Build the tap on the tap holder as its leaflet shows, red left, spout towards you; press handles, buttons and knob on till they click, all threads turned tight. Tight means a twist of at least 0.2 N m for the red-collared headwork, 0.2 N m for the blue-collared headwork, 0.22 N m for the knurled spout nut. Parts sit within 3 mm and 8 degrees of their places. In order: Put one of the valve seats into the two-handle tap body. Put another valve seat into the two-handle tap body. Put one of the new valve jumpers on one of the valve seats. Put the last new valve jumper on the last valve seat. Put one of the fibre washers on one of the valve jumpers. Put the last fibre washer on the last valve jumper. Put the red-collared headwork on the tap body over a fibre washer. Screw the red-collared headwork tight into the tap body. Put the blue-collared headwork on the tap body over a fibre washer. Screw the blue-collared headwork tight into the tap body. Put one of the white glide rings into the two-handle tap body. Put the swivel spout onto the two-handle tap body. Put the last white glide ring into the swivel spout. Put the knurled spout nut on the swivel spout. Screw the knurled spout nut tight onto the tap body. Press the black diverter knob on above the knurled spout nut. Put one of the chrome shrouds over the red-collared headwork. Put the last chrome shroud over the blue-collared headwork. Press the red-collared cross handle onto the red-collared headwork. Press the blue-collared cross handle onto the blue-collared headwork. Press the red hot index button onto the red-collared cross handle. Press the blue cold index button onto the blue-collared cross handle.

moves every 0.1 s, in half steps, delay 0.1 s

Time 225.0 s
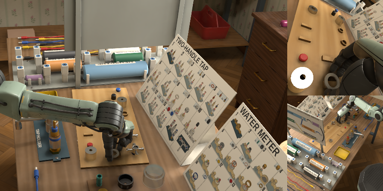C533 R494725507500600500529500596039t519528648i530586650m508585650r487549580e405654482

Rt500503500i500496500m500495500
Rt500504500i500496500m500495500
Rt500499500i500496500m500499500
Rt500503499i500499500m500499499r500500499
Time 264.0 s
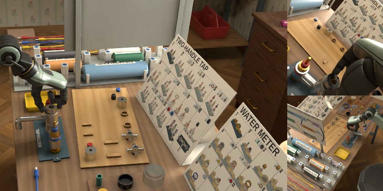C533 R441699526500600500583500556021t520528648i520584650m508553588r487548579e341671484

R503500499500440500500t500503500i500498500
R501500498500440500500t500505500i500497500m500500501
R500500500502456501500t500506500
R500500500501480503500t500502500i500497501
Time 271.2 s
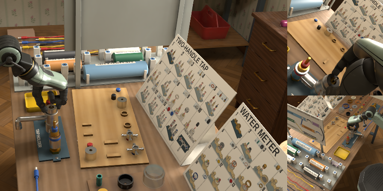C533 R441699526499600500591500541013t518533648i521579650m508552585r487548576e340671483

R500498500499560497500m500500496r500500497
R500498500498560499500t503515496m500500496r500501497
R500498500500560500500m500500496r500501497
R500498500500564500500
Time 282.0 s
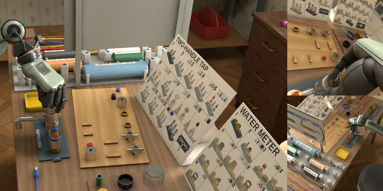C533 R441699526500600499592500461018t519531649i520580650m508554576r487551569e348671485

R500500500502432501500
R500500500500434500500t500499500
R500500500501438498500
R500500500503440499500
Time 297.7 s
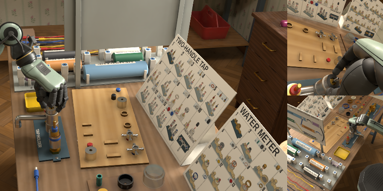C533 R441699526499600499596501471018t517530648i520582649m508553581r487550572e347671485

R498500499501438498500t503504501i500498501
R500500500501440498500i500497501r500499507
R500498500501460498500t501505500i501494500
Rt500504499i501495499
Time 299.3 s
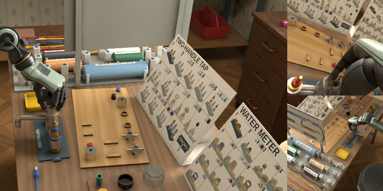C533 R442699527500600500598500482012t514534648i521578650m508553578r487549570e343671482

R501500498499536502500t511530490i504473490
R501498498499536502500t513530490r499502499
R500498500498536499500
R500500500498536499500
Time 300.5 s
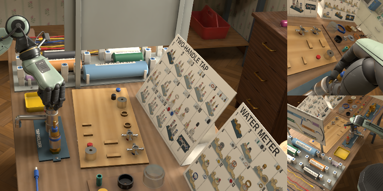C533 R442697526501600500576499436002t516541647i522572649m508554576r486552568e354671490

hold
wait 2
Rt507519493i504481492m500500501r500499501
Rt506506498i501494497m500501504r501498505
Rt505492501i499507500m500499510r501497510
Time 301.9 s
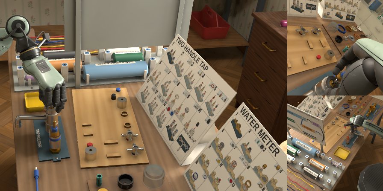C533 R442697526501600500577500436021t520528649i520584650m508553589r487548580e354671490

R500500500500498500500
R498504499499486502500
R494508498499470502500
R496506498500454500500
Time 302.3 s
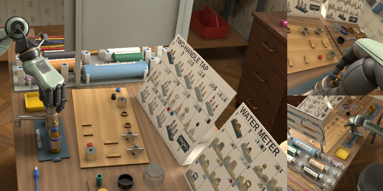C533 R442698526500600500584500445020t520529649i520584650m508553589r487548580e352671488

R498502499500442500500
R500500500500436500500
R500500500503434499500t500502500i500499500
R500500500503438499500t500506500i500496500
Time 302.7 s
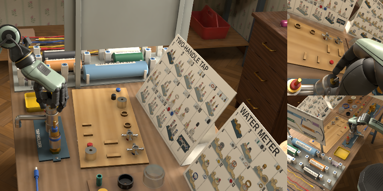C533 R441699526499600499599501490020t520529649i520584650m508553589r487548580e343671482

R501498498501442498500
R501498498501462498500t500505500i500496500
R501500498501486498500t499504499
Rt499515496i501487497m500500498r500500498
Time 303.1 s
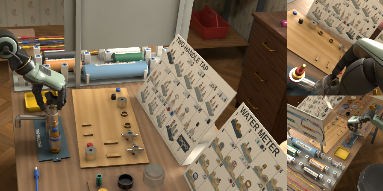C533 R441699526500600499598500518016t521532650i520582650m508553589r487548580e340671482

Rt500526492i503477493m500500496r500500496
Rt501531489i505473490
Rm500500496r500500496
R503498499500508500500t501531489i505473490m500500496r500500497
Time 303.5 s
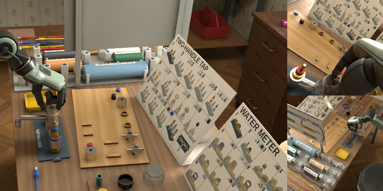C533 R441699526500600500598500519013t522534649i522579650m508553585r487548576e339671481

R502498501500518500500r500500497
R502498501500526500500t500530490m501500496r500500497
R502498501500532500500
R502498501500536500500t503530490m500500496r500501497
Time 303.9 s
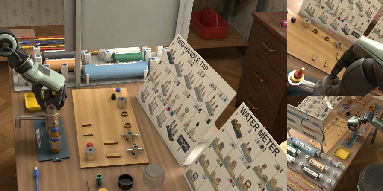C533 R441699526500600500600500504013t519534649i523579650m508553581r487549572e340671481

R503498499500536500500
R503500499500536500500t508530490m500501497r500501497
R503500497500538500500
R502500494500538500500t511530490i501474491m500501498r500501498
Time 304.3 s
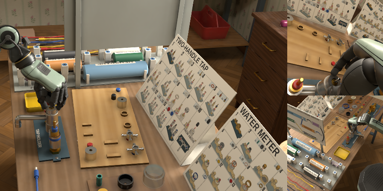C533 R441699527500600501596500473012t514535648i524578650m508554577r487550569e346671483

R502500494498538499500
R500500494498538499500t514530490r499502499
R499502493499538502500
R499510497498534504500t504518493i502483493
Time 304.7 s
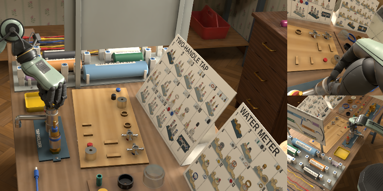C533 R442697527501600501585500448001t517543647i523571648m508554576r486552567e351671488

R499510497498532504500t505519493i502482493
R497510497499522502500t506521492i502481492
Rt507521492
hold
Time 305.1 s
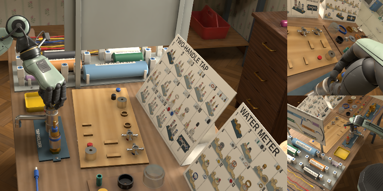C533 R442697527501600501577499436001t514543647i524571648m508554576r486552567e354671490

hold
R500500500500500500500
hold
hold
hold
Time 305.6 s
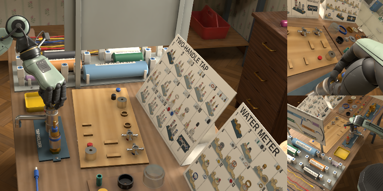C533 R442697527501600501577499437001t514542647i523571648m508554576r486552567e354671490

Rt508520493i502482493
Rt507511496i500491496m500499504r501499503
Rt506494501i498506501m500498509r501499506
Rt506484502i497515502m500501510r501497511
Rt506482502i496517502m500500510r500497508
Rt504481502r500499506
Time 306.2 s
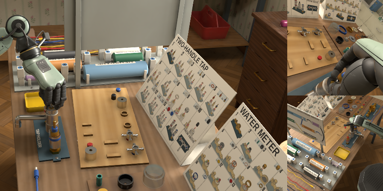C533 R442697527501600501577499436006t517539647i522576649m508552583r487550573e354671490

Rt501493501i499504500r500500503
Rt500499500
R500496500t499503500i500499500
R497488497499502502500
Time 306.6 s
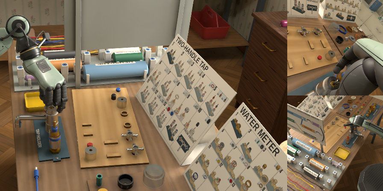C533 R442697527501600501577500436028t520523649i520588650m508553589r487549580e354671491

R498478499
R511468515499494502500
R525468534499486502500t499502500i500497500
R544486555500478500500t500504499i501496499r500500499
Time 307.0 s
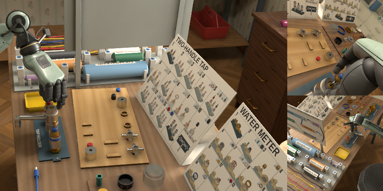C533 R443693528500600500578500437026t520525649i519588650m508553589r487549580e357671493

R557506571500470500500t500511498i501489498m500500497r500500497
R558516576500466500500t500502500i500497500m500500501r499500500
R557518573501464498500t500502501i500498501m500500501r500500501
R555516570501464498500t500501500i500499500m500500501r500500501
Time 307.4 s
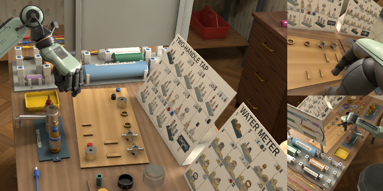C533 R456693545499600499591500458016t520532648i520581649m508552588r486549579e368668502

R553518567503464499500t501513497i502487497m500500497r500500497
R551520564503464499500t500501500i500499500m499500500r500499500
R550522564503464499500t500506499i500495499m500500499r500500499
R550524564503464499500t499493502i498507502m500500502r500500502
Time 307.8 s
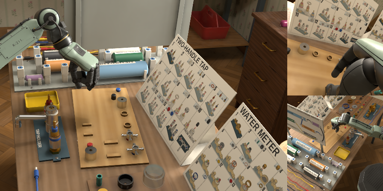C533 R467697560499600499599501485008t520537647i521576649m508552588r487548578e376665508

R551526564503464497500i499504501
R551528564503464497500
R551532564503466499500
R551536564503466499500
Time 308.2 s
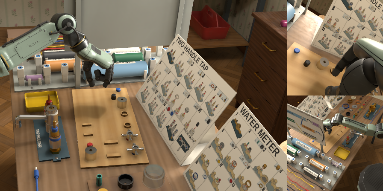C533 R477702572499600499600501509015t519532649i520580650m508552589r487548579e382662513

R549540561503468497500
R538542550503474497500
R529540536503480499500
R518534520503488499500
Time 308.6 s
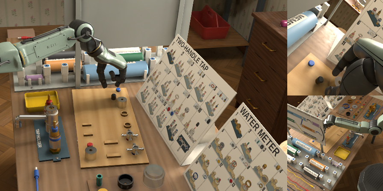C533 R487711586499600499595501532016t519532649i520580650m508552589r486548580e392655520

R507526509503492497500
R501516503
hold
R499500497500500500500
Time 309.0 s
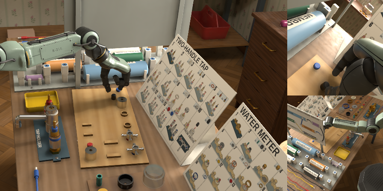C533 R490717589500600500592500539016t519532649i520580650m508552589r486548580e395653521

hold
R500500500
R500504500
R500516500
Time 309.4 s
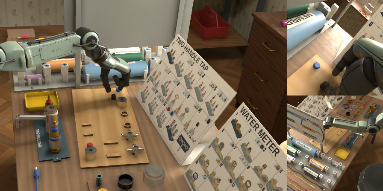C533 R490717589500600500592500539016t519532649i520580650m508552589r486548580e395653521

R500526500
R500530500
R500528500t500504500i500498500
R500520500t500507500i500495500
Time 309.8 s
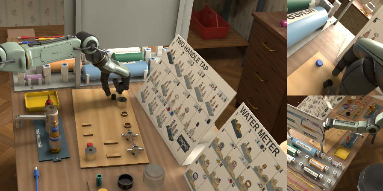C533 R490722589500600500592500539016t519532649i520580650m508552589r486548580e396653521

R500512500
R500506500t500505500i500495500
Rt500505500i500495500
Ri500495500
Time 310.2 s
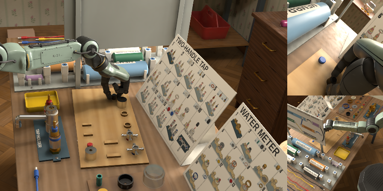C533 R490725589500600500592500539006t519539649i521575650m508552589r486548580e396653522

Rt500502499i500498499
Rt501505498i501494498m500500498r500500498
Rt501508497i501492497m500500496r500500496
Ri501493498
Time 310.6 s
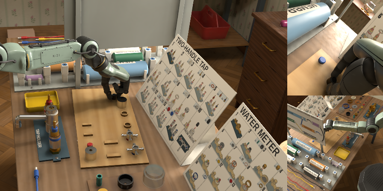C533 R490725589500600500592500539005t519539649i521573650m508552588r487549579e396653522

Ri501493498m500500496r500500496
R500496500m500500496r500500497
R498482499m500500496r500500497
R496464494m500500496r500501497
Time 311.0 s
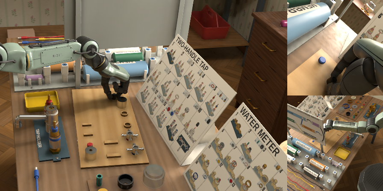C533 R490724589500600500592500539004t519540648i521573650m508553583r487549574e396653521

R485448479
R472442463m500500496r500501497
R461442452
R456446443m500500497r500501497
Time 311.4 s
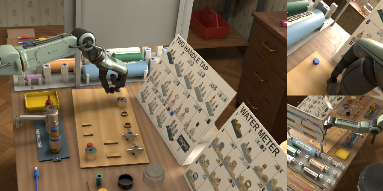C533 R487714585500600500592499539004t519540648i521573650m508553580r486550571e391657517

R451452435m500501498
R445456428499502502500
R442458424m500501499r500501499
R440460424
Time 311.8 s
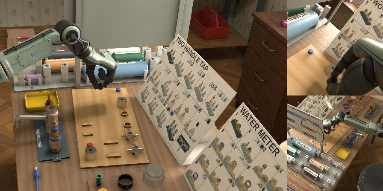C533 R474702568501600501592499538004t519540648i521573650m508554576r486551568e376666504

R439464423
R439468421
R439472421497502503500
R440474419
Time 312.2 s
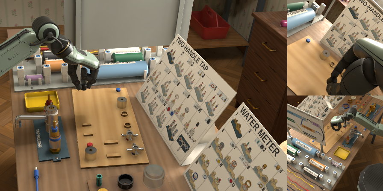C533 R462694553501600501592498538005t519540648i521573650m508554576r486551568e367669496

R439476421
R440480424
R448488431
R458496444
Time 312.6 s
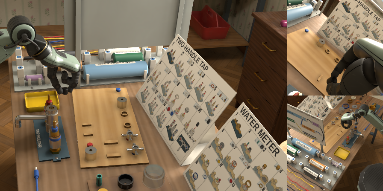C533 R449689536501600500593499538005t519540648i521573650m508554576r486551568e353671488

R471504460
R482510475
R490508487
hold
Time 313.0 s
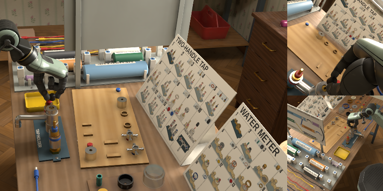C533 R442689527500600500593500538005t519540648i521573650m508554576r486551568e344671484

hold
hold
R501502498
R501504498
R501506498
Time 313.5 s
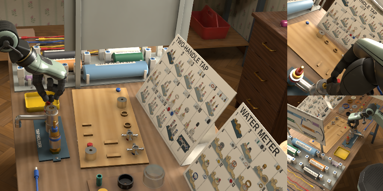C533 R441689526500600500593500538005t519540648i521573650m508554576r486551568e343671484

R501508498
R500510500
R500510500
R500508500
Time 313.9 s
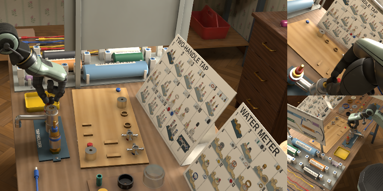C533 R441691526500600500593500537005t519540648i521573650m508554576r486551568e342671484

R500506500
hold
hold
R500500500t502508498i501492498
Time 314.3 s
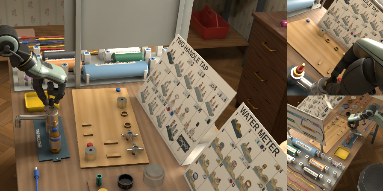C533 R441692526500600500593500537005t519540648i521573650m508554576r486551568e342671483

R500502500t502514496i502486495m500500501r500500501
R500504500t503518495i503482494
R500506500t503518494
R500506500m500500499r500500499
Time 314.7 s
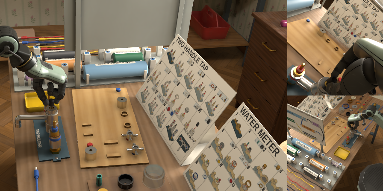C533 R441693526500600500593500537004t519541648i521572650m508554577r486551568e341671483

R500506500t503518494
R500510500i503482494
R500512500
R500514500
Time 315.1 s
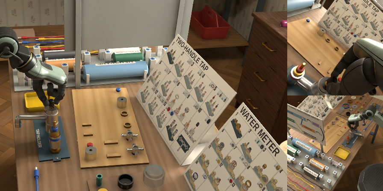C533 R441694526500600500593500537003t519541648i521572650m508554576r486551567e341671483

R502516501
R502518501
R502500501500500500500
hold
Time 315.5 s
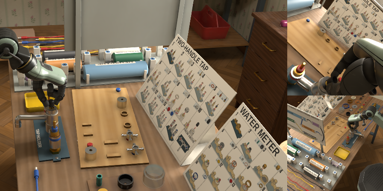C533 R441694526501600500593499537004t520540648i521572650m508554576r486551567e341671483

hold
hold
hold
hold
